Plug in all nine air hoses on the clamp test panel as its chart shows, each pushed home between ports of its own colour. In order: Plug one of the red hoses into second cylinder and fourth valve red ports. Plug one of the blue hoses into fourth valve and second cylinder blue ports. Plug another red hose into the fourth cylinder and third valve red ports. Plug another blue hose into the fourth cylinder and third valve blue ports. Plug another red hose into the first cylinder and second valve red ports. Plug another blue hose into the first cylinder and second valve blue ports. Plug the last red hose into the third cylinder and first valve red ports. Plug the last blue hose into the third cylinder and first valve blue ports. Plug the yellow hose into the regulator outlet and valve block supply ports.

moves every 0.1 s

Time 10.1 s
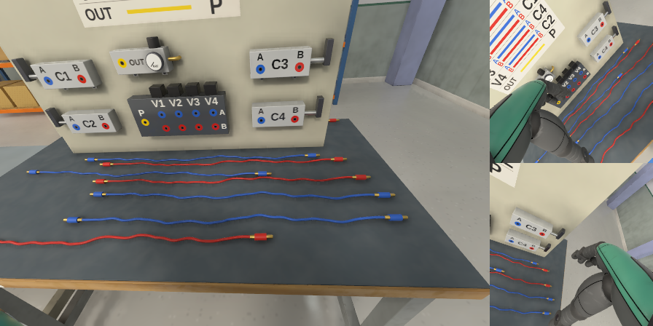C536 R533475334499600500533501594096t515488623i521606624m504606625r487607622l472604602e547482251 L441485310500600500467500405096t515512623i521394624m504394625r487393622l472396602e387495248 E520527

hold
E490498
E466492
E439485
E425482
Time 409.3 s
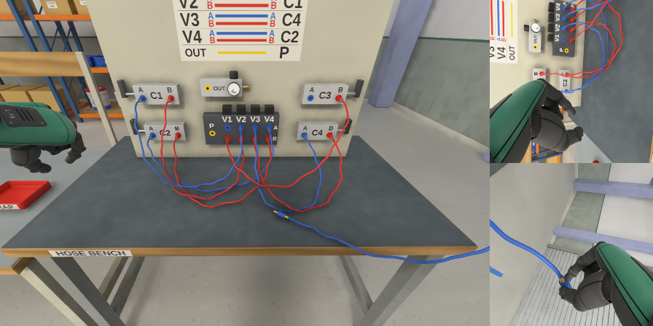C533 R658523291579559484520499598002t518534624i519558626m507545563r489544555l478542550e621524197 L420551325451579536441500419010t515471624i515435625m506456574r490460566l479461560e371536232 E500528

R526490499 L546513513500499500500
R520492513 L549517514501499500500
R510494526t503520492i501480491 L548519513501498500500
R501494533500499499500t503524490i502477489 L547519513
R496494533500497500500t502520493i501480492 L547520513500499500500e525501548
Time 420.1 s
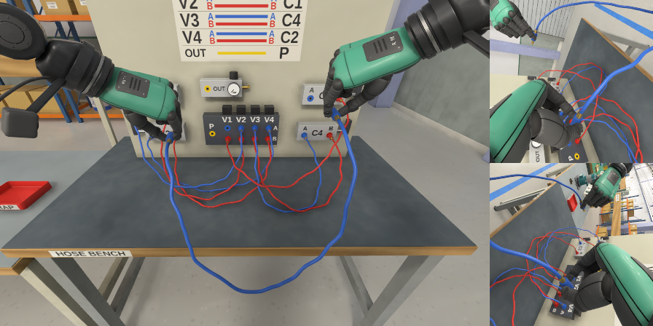C533 R540532341501583556400500501002t515535624i516558626m506545563r489544555l478542550e602554280 L463545340499583556400500497002t517465624i515442626m507455562r490457555l478458550e383538265 E500528

Lt501481493m500500501 B510496500
B516494500
B522492501
B527490501
Lt500481493 B532489501
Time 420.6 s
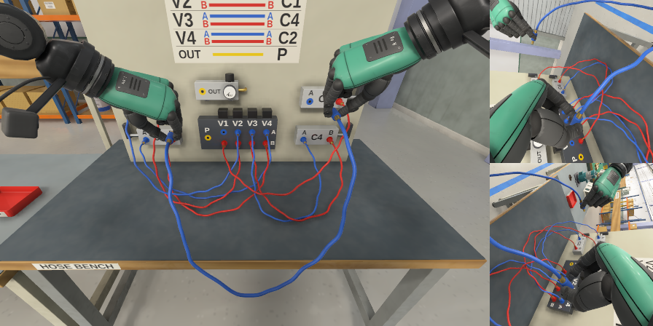C533 R540532341501583556400500501002t515535624i516558626m506545563r489544555l478542550e601554278 L463545340499583555400500497002t517465624i515442626m507455563r490457555l478458550e382538264 E500528

B535487501
B537486501
Rt504517494 B539485501
B540485501
B539485501
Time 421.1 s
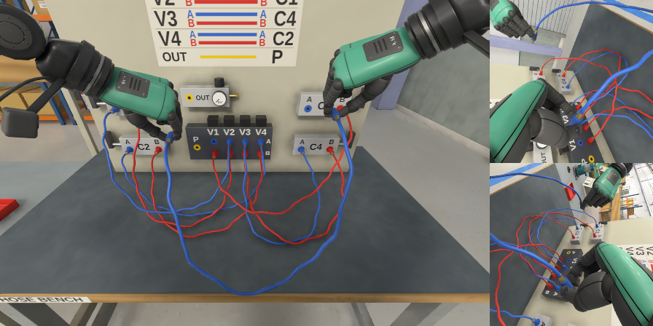C533 R540532341500583556400500501002t516535624i516558626m506545563r489544555l478542550e601554277 L463545340499583555400500497002t516465624i516442626m507455563r490457555l478458550e382538263 E500528

B538486500
B535487501
B532489501
Lt500481493 B528490501
B523492500
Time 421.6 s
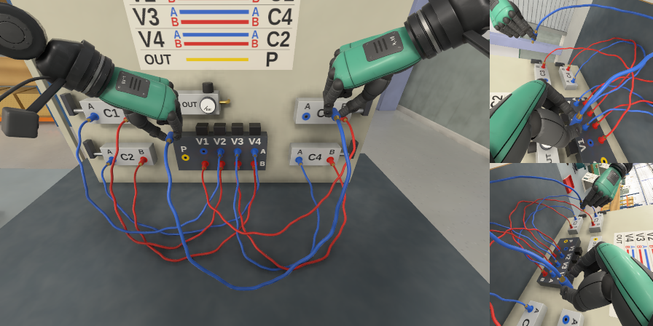C533 R540532341500583556400500501002t517535624i516558626m506545563r489544555l478542550e602554279 L463545340499583555400500497002t516465624i516442626m507455563r490457555l478458550e383538265 E500528

B517493500
B511496500
hold
hold
hold
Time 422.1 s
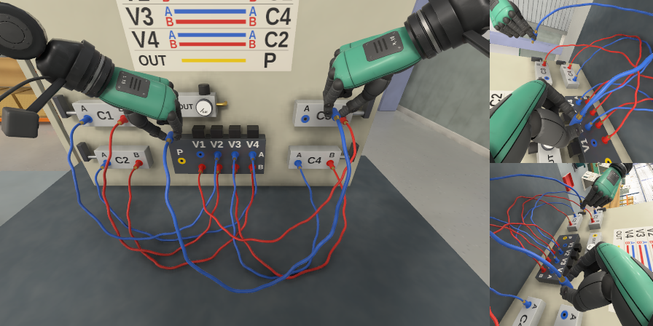C533 R540532341500583556400500501002t517535624i516558626m506545563r489544555l478542550e602554280 L463545340499583555400500497002t515465624i516442626m507455563r490457555l478458550e383538265 E500528

hold
hold
Rt501517494
hold
hold
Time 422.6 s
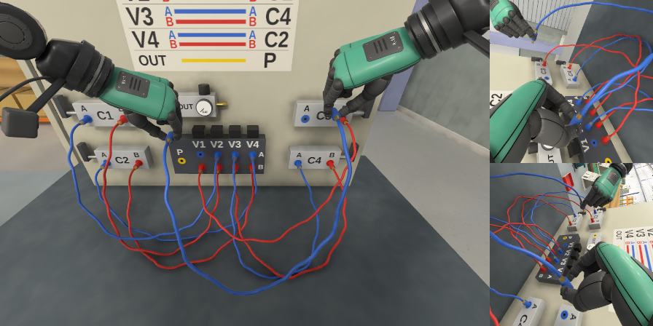C533 R540532341500583556400500501002t516535624i516558626m506545563r489544555l478542550e602554279 L463545340499583555400500497002t515465624i516442626m507455563r490457555l478458550e383538265 E500528

hold
R500505509 L500510509
R501512520 L501521520
R501518530 L501532530t500481493
R501520535 L500538535
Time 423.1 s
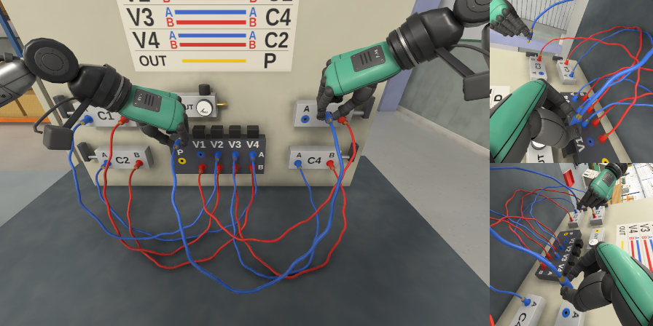C533 R541536348500583556400500501002t516535624i516558626m506545563r489544555l478542550e600555281 L463552347499583555400500497002t515465624i516442626m507455563r490457555l478458550e385541268 E500528

R501522537 L501541536t500479493i504522491
R501522536t502521492i504477490 L501541536t502475491i505526489
R501522536t502524490i504474488 L501541535t503472488i505529486
R502521536t503528488i506471486 L502541535t505468486i505532484e516512515
R501519534501501500500t503531485i506468483 L502535534t507465483i506535481
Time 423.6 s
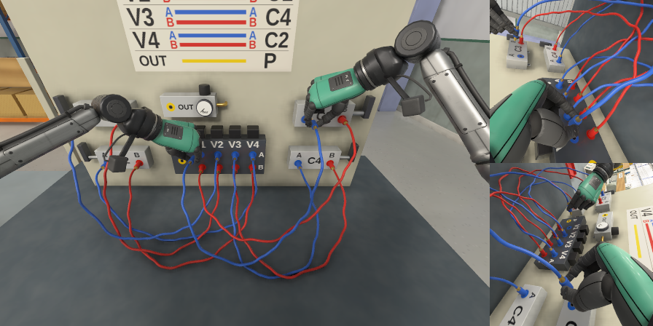C533 R541550369500583555400500501001t516535624i516558626m506545563r489544555l478542550e594557285 L464577368499584555400500497001t510464624i517442626m507455563r490457555l478458550e392549276 E500528

R501515530t504534483i507465480 L501527532501501500500t509463481i507538478
R500510523t504535482i507463479 L500518526i507537478
R500505515 L500510519t511463481
R500502507t504532485i507466482 L500504509
Rt503524490i505473488m500500499 Lt511469486i506531484
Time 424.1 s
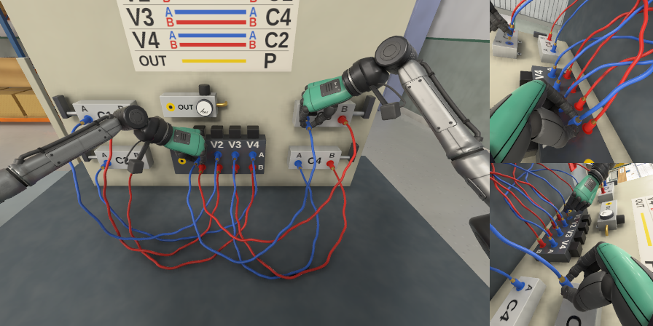C533 R541554378501583556400500502001t515536624i516558626m506545563r489544555l478542550e588556288 L464584378499583555400500498000t510464624i516442626m507455563r490457555l478458550e400553282 E500528

Rt502517494i503481492r500500499 L500499500t510477491i504523490m500500499
Rt501516494i503481493 Lt510481494i503519493
R500500500r501500500 Lt508481493
Li503519493
hold
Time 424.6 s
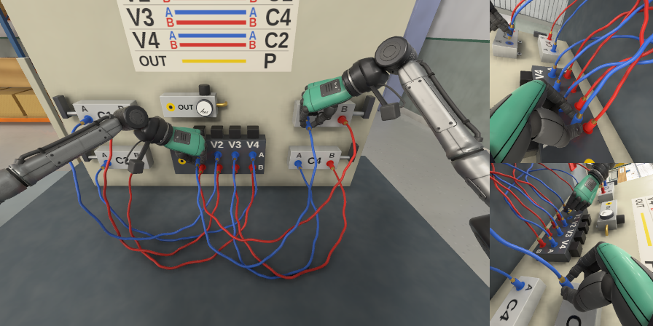C533 R541554378501583556400500502002t515535624i516558626m506545562r490543555l478542550e589556288 L464584378499583556400500498002t517465625i515441626m507455562r490457555l478458550e400553282 E500528

Lt501481493m500500501
hold
hold
hold
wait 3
R500499500499500500500 L500499500
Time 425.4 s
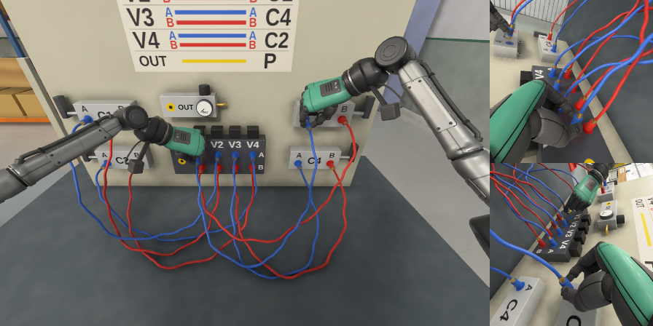C533 R541554378501583556400500502002t515535624i516558626m506545562r491544555l478542550e589556288 L464584378499583556400500498002t516465625i515441626m507455563r490457555l478458550e400553282 E500528

R501498502495498500500 L500498504498503501500t500481493i504520492
R501497505491497500500 L501496507497506501500
R501496507489496500500 L502496506498505500500
R501496506490496500500
R501497502494498500500
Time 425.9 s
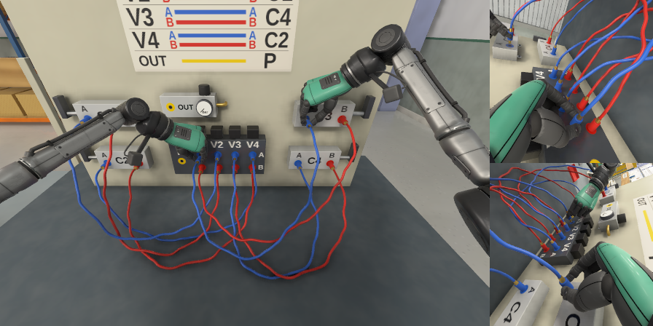C533 R542553380498589545400499497002t515535624i516558626m506545562r491544555l478542550e582548293 L465583380502585553400500504001t514465624i518441627m507455563r490457555l478458550e403552285 E500528

R500498499m500500501r499500500
hold
hold
Lt504481494
R500501501 L497500500
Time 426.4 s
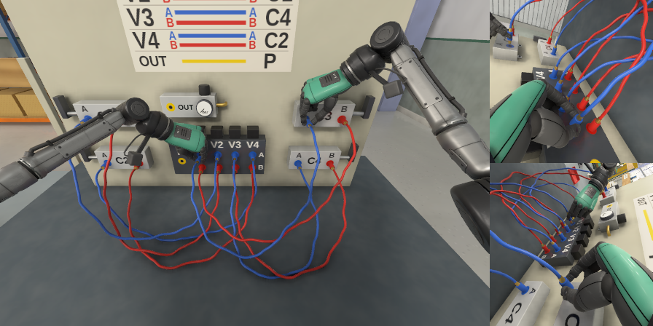C533 R542553380498591542400499496002t515535624i516558626m506545563r490543555l478542550e581547293 L465583380502585553400500504001t513464624i519441627m507455563r490457555l478458550e403552285 E500528

R500501501 L495500500
R500500502 L496499502
R500499504 L498499505t505481493
R500500506 L500499506
R500500505 L501500505
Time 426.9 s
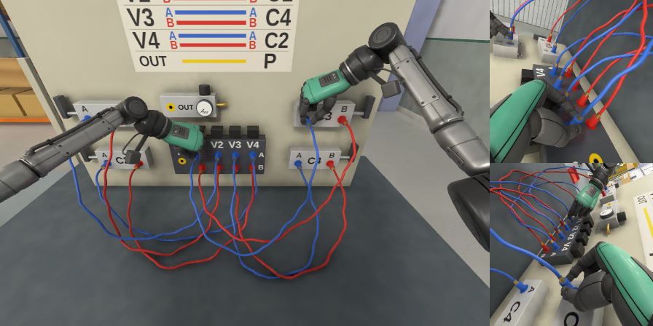C533 R542553382498591542400499496002t515535624i516558626m506545563r490543555l478542550e579545294 L463583382502585553400500504002t515465625i519442627m507455563r490457555l478458550e405552285 E500528

R500499503
hold
hold
hold
hold
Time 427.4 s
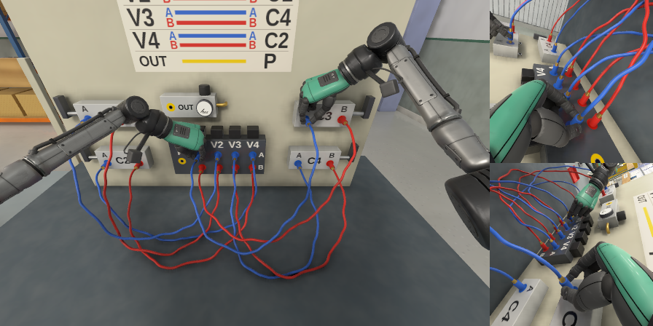C533 R542553383498591542400499496002t515535624i516558626m506545563r490543555l478542550e579545294 L463583383502585553400500504002t515465625i519442627m507455563r490457555l478458550e405552286 E500528

Rt501520492i504477490 Lt505480493
Rt501519493i504479491 L499500501
Rt501517494i503481492
Rt501519493i501480491
R499500500t501517494i501481492 Lt506477491i502524490
